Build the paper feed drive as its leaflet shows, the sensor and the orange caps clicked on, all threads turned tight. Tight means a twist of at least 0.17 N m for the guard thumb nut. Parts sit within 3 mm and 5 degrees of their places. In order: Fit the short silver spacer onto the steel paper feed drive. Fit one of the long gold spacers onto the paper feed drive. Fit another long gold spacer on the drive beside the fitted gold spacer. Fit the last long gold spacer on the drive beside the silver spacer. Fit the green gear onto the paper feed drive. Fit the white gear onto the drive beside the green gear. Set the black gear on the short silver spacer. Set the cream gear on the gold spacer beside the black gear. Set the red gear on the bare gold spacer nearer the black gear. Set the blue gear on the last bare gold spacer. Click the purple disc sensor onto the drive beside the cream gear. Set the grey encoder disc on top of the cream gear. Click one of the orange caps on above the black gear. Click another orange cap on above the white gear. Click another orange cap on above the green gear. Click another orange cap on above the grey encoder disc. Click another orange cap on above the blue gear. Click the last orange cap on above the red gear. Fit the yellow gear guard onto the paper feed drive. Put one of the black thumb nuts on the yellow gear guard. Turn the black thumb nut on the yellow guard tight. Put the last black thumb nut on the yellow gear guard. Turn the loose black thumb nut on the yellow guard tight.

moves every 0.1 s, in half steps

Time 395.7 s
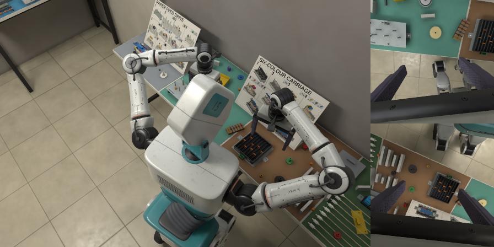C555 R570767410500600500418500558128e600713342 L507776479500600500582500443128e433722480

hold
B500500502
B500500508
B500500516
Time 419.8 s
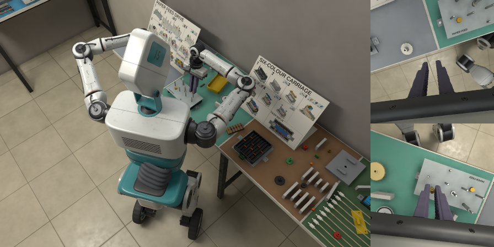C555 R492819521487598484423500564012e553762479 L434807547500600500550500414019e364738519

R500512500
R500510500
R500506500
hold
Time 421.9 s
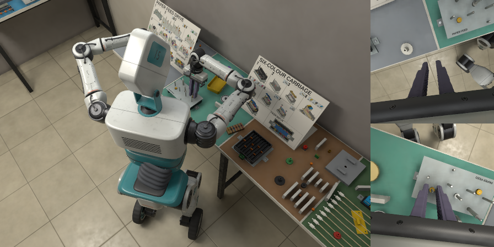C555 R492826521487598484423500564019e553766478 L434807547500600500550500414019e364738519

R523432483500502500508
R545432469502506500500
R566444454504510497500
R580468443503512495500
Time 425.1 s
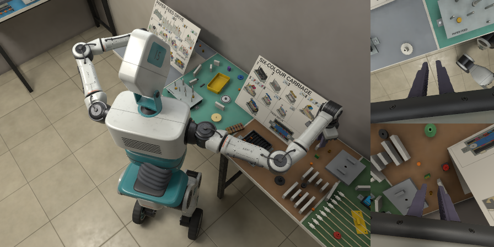C555 R644811429515599502493499600027e576764384 L434807547500600500550500414019e364738519

R602524512498514490500
R580546512
R553560510501504496500
R528552509
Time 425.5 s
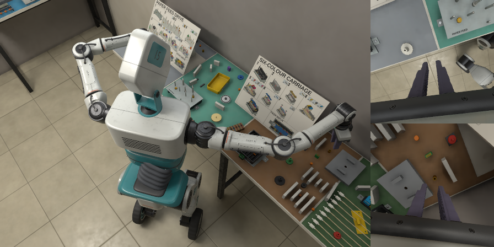C555 R661820431518598500500500600027e581764399 L434807547500600500550500414019e364738519

R511536506
R503518505
hold
hold
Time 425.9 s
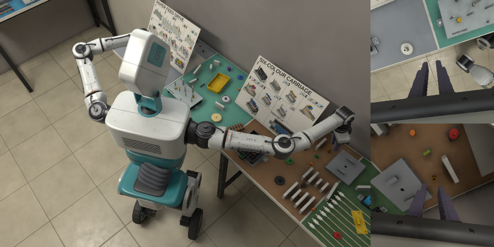C555 R662825432520598500500500600027e581764400 L434807547500600500550500414019e364738519

R500500500
R500502500
R500514500
R498528502
R498544502
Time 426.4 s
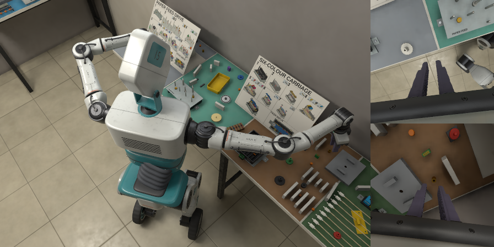C555 R662828432520598500500500600027e581764399 L434807547500600500550500414019e364738519

R498552502
R498544502
R500528502
R500512500
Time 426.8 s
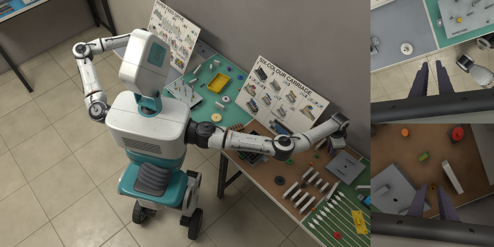C555 R662837432520598500500500600027e581765400 L434807547500600500550500414019e364738519

hold
hold
R500500500500500500473
hold
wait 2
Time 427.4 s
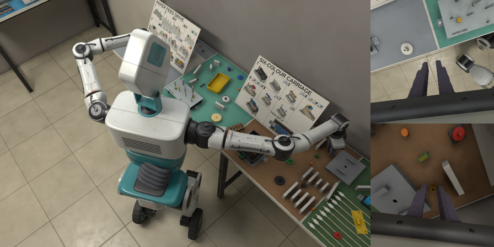C555 R662838432520598500500500600022e581765399 L434807547500600500550500414019e364738519

hold
hold
hold
hold
R500486500 L492500502
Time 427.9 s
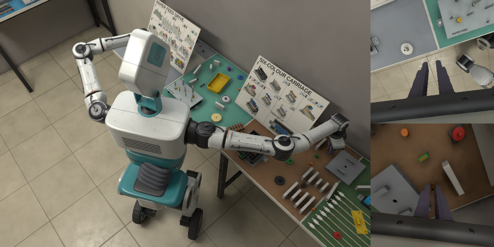C555 R662837432520598500500500600011e581765399 L434807547500600500550500414019e364738519

R500470500 L481500506
R498444500 L467500511
R496422501 L460500512
R482408502 L465500511
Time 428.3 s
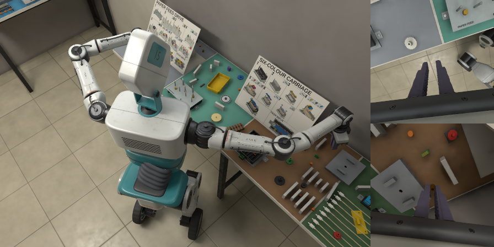C555 R662826432520598501500499600011e581764399 L428807549500600500551500414019e359739518

R462410504 L475500507
R434430507
R411454512498502500500e480502439 L496502501e498500500
R399478514498504502500e476508440 L500500500e502496502
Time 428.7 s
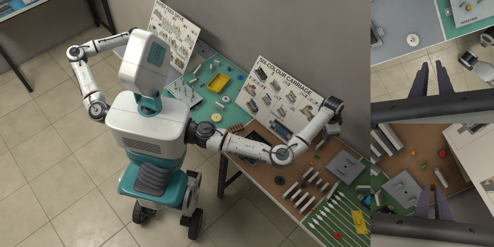C555 R646809435522598500501500600011e578763388 L424807550500600500550500414019e357740517

R393494515501504504500e475508446
R391502514501504504500
R389502516501504504500
R390502520501504504500
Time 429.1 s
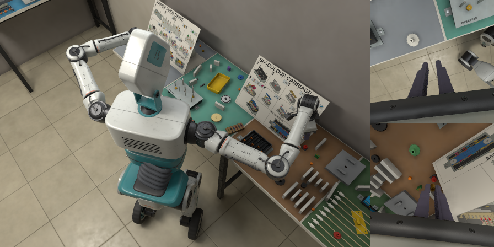C555 R622809438521598499504500600011e572764377 L424807550500600500550500414019e357740517

R390504522e487504478
R391504526499504504500e494504491
R394502532e498494500
R396502539500504502500e506488511
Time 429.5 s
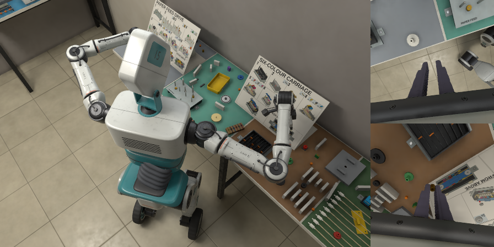C555 R599809444521598498507500600011e570764374 L424807550500600500550500414019e357740517

R397502543
R400504549501502504500 L500502500
R403504554501504504500
R406502558
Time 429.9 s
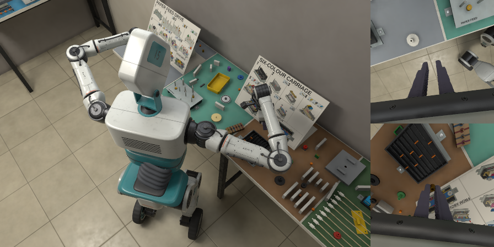C555 R578809455521598498510500600011e575762382 L424807550500600500550500414019e357740517

R406502562498504502500
R408502561
R410502561501504504500
R410500561e517496615 Le500502500
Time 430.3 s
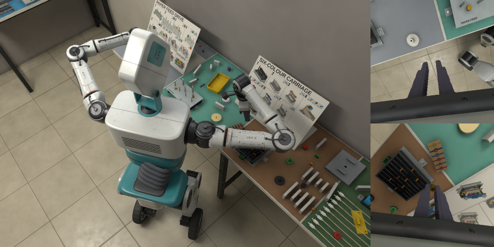C555 R560809467520598497512500599011e582762405 L424807550500600500550500414019e357740517

R410500561500502502500e506490623
R411500563500504500500e497488627
R411502563500504502500e484476622
R410500561e475462609
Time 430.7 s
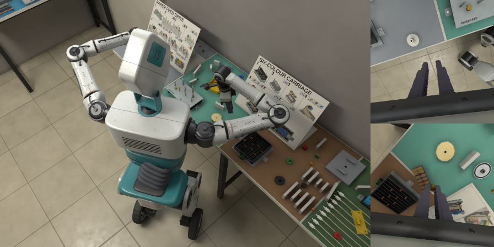C555 R540809480520598496515501599011e581759434 L424807550500600500550500414019e357740517

R412500561502502502500e461444602
R412500561502504502500e451434593
R413500562502504502500e443444591
R413500562502504502500e438464588
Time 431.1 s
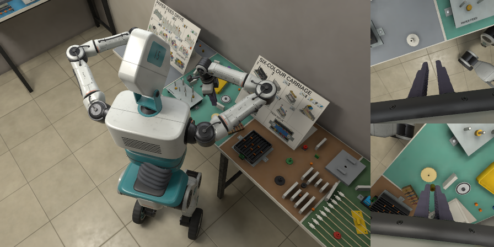C555 R518809495521598496518500598011e570746456 L424807550500600500550500414019e357740517

R413500562
R411502563500502502500
R412506561500504502500
R421518555
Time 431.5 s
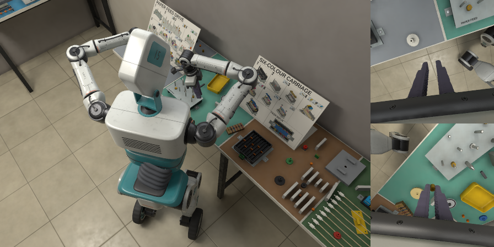C555 R499810508520598495521501598011e554744474 L424807550500600500550500414019e357740517

R436530548
R461534530
R484528513
R497516505
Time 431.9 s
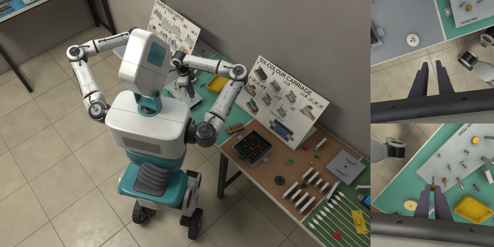C555 R492817513520598495521500598011e545747482 L424807550500600500550500414019e357740517

hold
R500500500
hold
R500500500
R500504500
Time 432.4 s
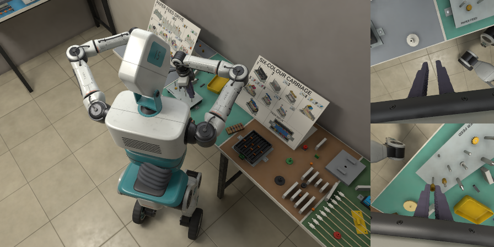C555 R492817513520598496521500598011e545747482 L424807550500600500550500414019e357740517

R498510500
R498512500
R500512500
R500512500
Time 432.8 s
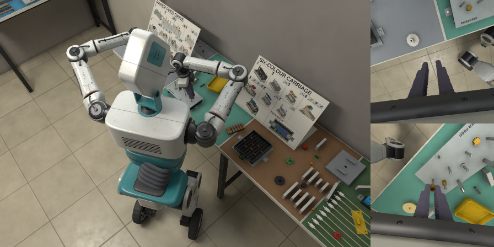C555 R491820514520598496521500598011e545748482 L424807550500600500550500414019e357740517

R500510500
R500506500
R500502500
hold
hold
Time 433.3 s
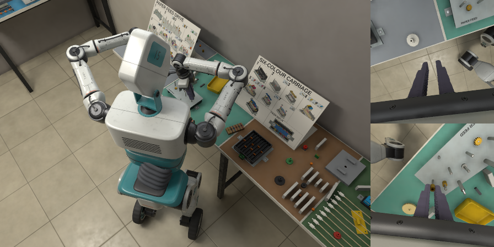C555 R491821513520598496521500598011e545749482 L424807550500600500550500414019e357740517

R500510500
R500522500
R498530500
R498532500
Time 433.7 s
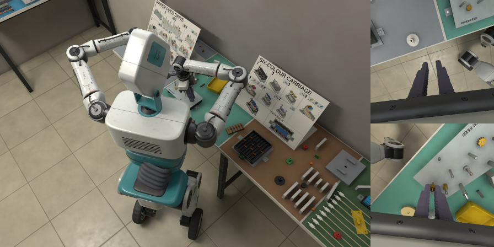C555 R491825513520598495521500598011e545751483 L424807550500600500550500414019e357740517

R500526500
R500516500500500502510
R500508500500500502508
hold
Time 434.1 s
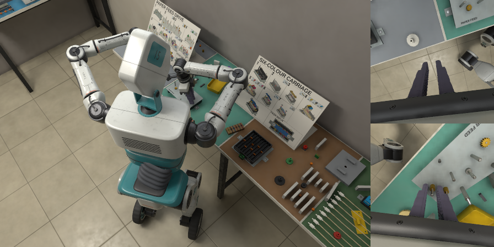C555 R491829513519598496521500598022e545754483 L424807550500600500550500414019e357740517

hold
hold
hold
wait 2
R500488500
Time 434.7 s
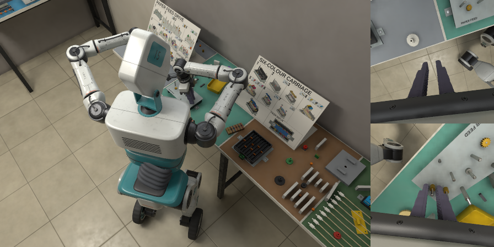C555 R491829513519598496521500598019e545754483 L424807550500600500550500414019e357740517

R500470500e499476496
R503446504
R508428509500500498508
R518426517500496498500
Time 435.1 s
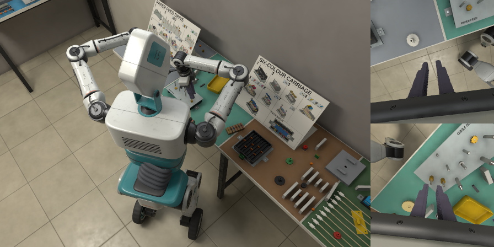C555 R493816515520598496520500598019e545747482 L424807550500600500550500414019e357740517

R528436527500490498500
R538454537499480496500
R541470543499470494500
R544484546501464494500
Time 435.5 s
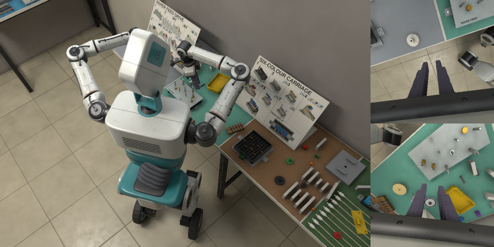C555 R501806523523597499502500600027e546743480 L424807550500600500550500414019e357740517

R546492548501464494500
R548496547501464494500
R546498548501464494500
R545500550503464493500
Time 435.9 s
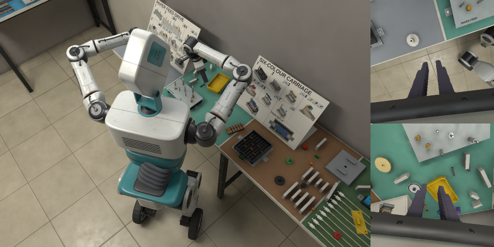C555 R511806534526596506475500597027e548743479 L424807550500600500550500414019e357740517

R545500550503464493500
R546500548503464493500
R546500548503464495500
R545500550503464495500
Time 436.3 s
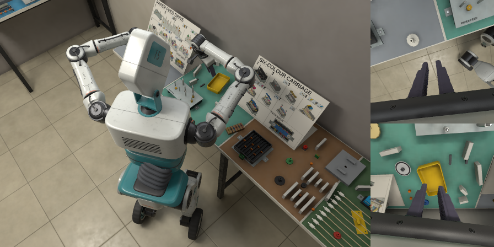C555 R521806545526595515449500586027e551745477 L424807550500600500550500414019e357740517

R545498550505464495500
R545498550505464495500
R544498548505464495500
R542500549505464495500
